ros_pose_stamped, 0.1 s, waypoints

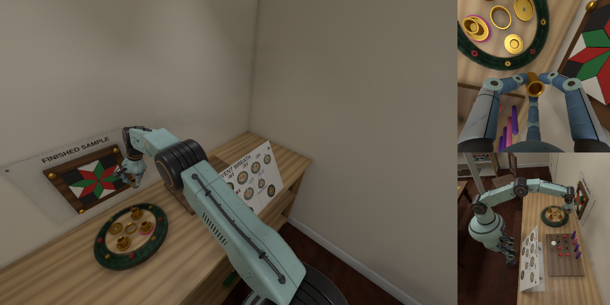R 727 61 197, 18 25 -95, 98 -12 16, 23, tips 0 -19 146, 16 9 146, -19 10 147. Base. Camera 30 151 782, 56 -57 -60, -71 -70 0
pose: {position: {x: 0.7272, y: 0.0607, z: 0.1967}, orientation: {x: -0.732, y: -0.663, z: -0.153, w: 0.030}}
gripper: {position: 0.0227}
thumb: {thumb_x: 0.0000, thumb_y: -0.0187, thumb_z: 0.1463}
index: {index_x: 0.0158, index_y: 0.0088, index_z: 0.1457}
middle: {middle_x: -0.0186, middle_y: 0.0101, middle_z: 0.1466}
base: {forward: 0.0000, left: 0.0000, turn_left: 0.000}

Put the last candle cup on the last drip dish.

pose: {position: {x: 0.7274, y: 0.0589, z: 0.1977}, orientation: {x: -0.734, y: -0.660, z: -0.155, w: 0.029}}
gripper: {position: 0.0081}
thumb: {thumb_x: -0.0010, thumb_y: -0.0017, thumb_z: 0.1382}
index: {index_x: -0.0012, index_y: 0.0009, index_z: 0.1367}
middle: {middle_x: 0.0028, middle_y: -0.0053, middle_z: 0.1326}
base: {forward: 0.0000, left: 0.0165, turn_left: 0.000}
